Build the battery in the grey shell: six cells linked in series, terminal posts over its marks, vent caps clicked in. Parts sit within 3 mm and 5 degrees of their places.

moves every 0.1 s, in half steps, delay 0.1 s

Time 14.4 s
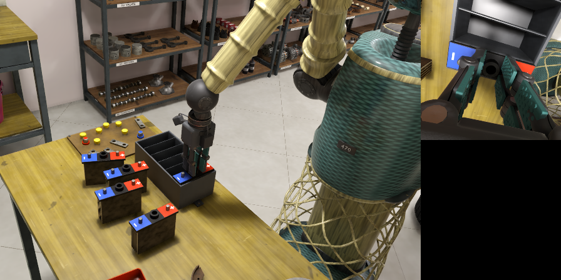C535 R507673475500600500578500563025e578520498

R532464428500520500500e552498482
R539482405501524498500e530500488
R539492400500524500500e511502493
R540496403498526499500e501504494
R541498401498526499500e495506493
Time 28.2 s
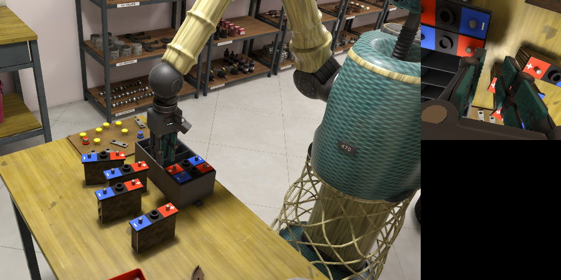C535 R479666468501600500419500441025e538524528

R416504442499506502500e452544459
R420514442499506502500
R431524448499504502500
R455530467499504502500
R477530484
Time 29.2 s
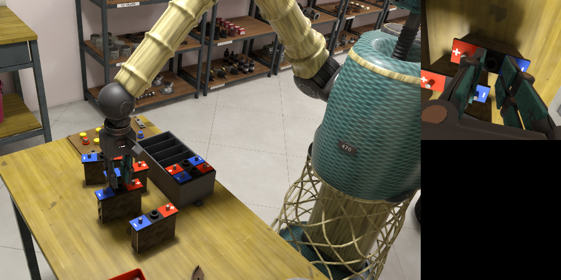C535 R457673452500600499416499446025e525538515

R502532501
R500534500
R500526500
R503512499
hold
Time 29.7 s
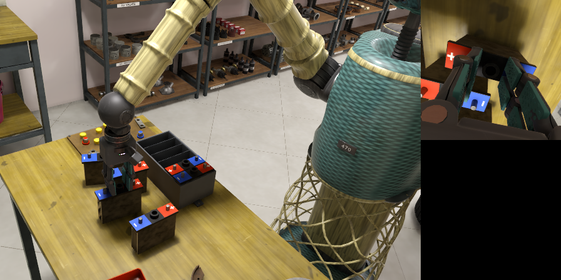C535 R457680452500600499416500446035e523541513

hold
R500500500
R500500500500500500465
hold
hold
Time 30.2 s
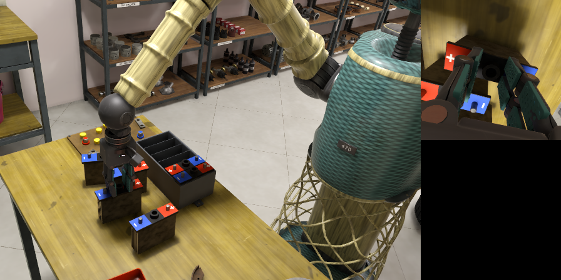C535 R457680452500600499416499446019e523541513

hold
hold
hold
R500472500e504488516
R502444501
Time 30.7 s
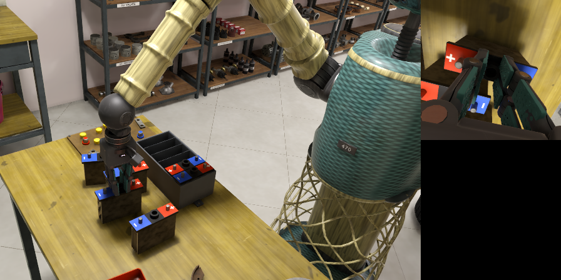C535 R457679452500600499416500446019e523541514

R503406502500498500500
R512378507499496502500
R526378522499496502500e550440554
R541396540499496502500e552440565
R556422558499496502500e555444569
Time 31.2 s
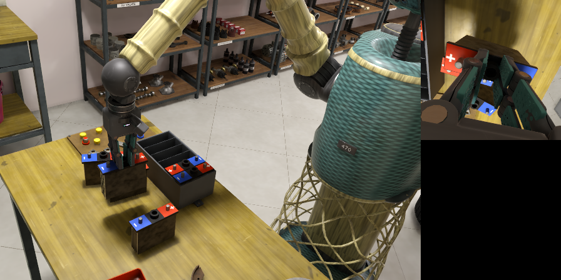C535 R462654457500600500418500443019e534528526

R567440569500494500500
R575454574500494500500
R576466576500494500500
R577478579e556464571
R577486579501496498500
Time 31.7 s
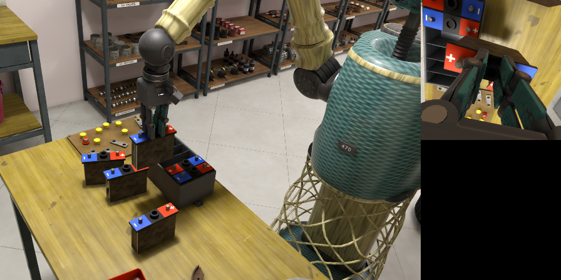C535 R481645477499600499421499439019e550515545

R575496578500494500500
R570508571500494500500
R543522541e508498526
R514530512501498498500
R498520499
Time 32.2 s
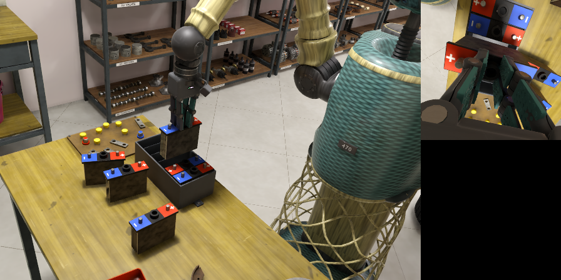C535 R494651492499600499423499436019e557511555

hold
hold
hold
hold
hold
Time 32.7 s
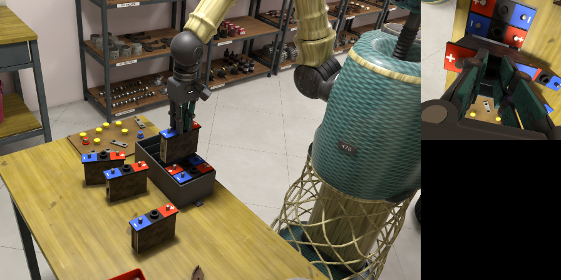C535 R494652491500600499423499436019e556512554

R501492498
hold
hold
hold
hold
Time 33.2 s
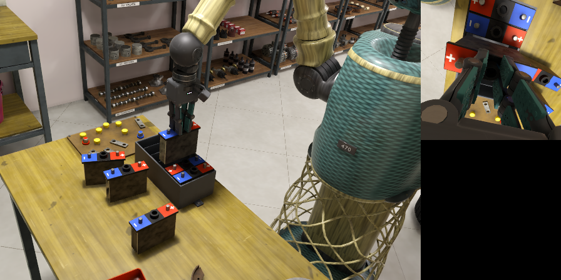C535 R494652491500600499423499436019e556512554

R503498499
R503506499
R502510501
R502512501
R504514500
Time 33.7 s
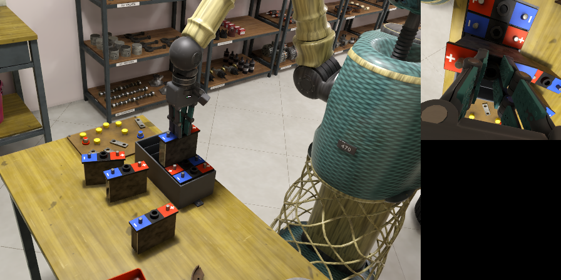C535 R494656491500600499423499436019e554513552

R503520499
R500530500
R500542500
R502548501e465522473
R503548499e465524473
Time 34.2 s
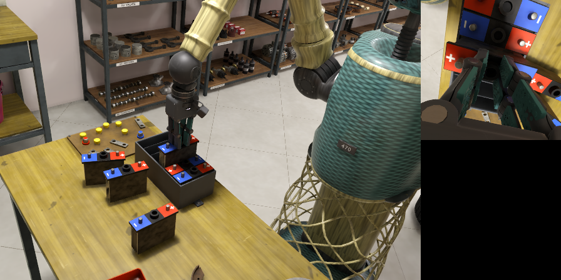C535 R494668491500600499423499436019e547516545

R503542499e470522476
R502532501
R502518501
R503510499
R503500499
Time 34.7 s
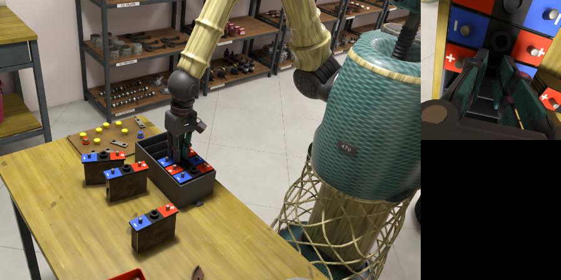C535 R494679491500600499423499436019e541520539

hold
hold
R500492500
hold
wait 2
R501500498500500500510
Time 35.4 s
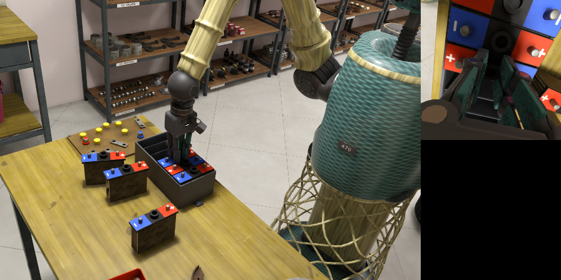C535 R494679491500600499423499436019e541520539

R501500498500500500506
hold
R502500501
hold
hold
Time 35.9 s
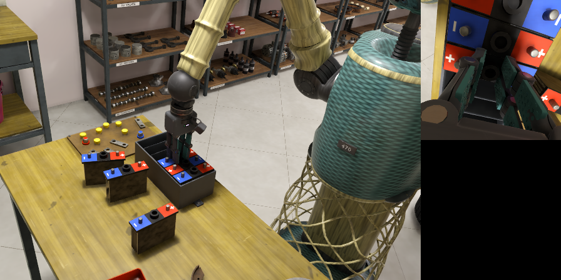C535 R494679491500600499423499436025e541521539

hold
hold
hold
R502498501
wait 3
R500474500
R500448496
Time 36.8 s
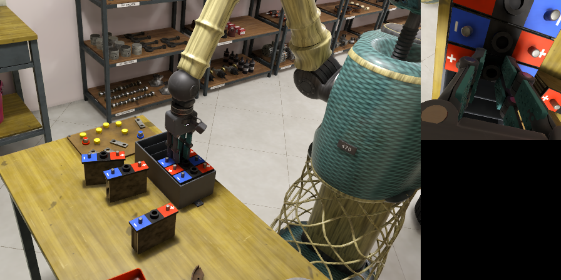C535 R494678491500600499423499436025e542520540

R498438471
R492448442e517492491
R484466417e500504468
R482484407e491514448
R484492400e488520437
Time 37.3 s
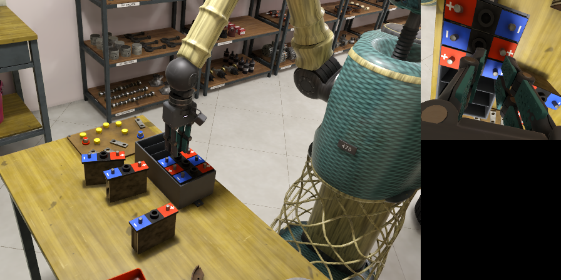C535 R492665478500600499423499436025e546518535

R484496400e484522435
R484502400e484526435
R482504399e482530434
R482506399e482532434
R483510402e485534434
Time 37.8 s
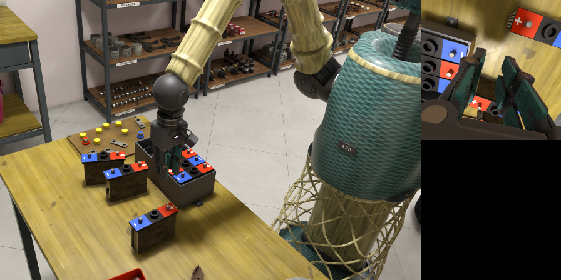C535 R487665450500600500423500436025e542526517

R485518410e484538435
R486526420e484538440
R490530446e484532456
R495528472e487522474
R500516493e493510492
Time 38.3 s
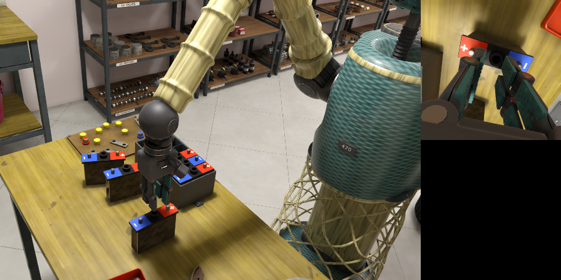C535 R484672430501600500423500436025e538535503

Re498502499
hold
R500500500
R500504500500500500510
R500518500
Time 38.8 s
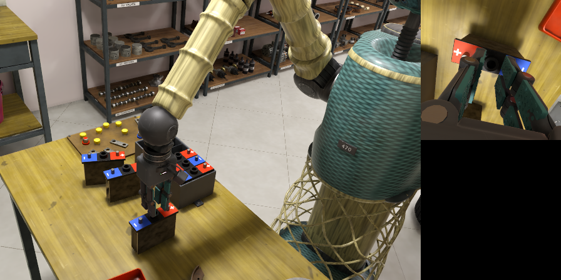C535 R484673429500600499423500436031e537535502

R500532500
R500532500
R500524500
R502512501
hold
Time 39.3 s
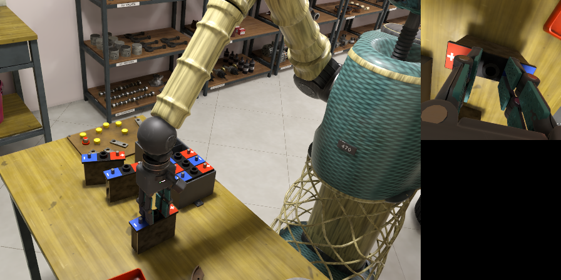C535 R484680430500600499423500436035e535539499

hold
hold
R500500500500500500465
hold
hold
hold
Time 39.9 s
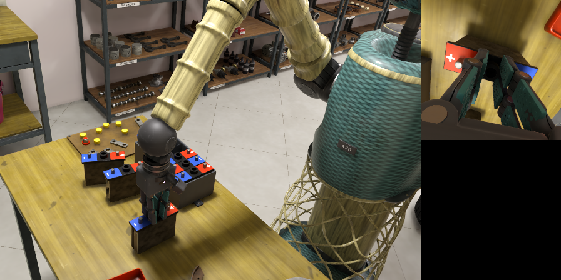C535 R484680430500600499423500436019e535539499

hold
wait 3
R500474500
R500448500500498500500e514476524
R501428498499492502500e515470534
R503420502499486502500e511470537
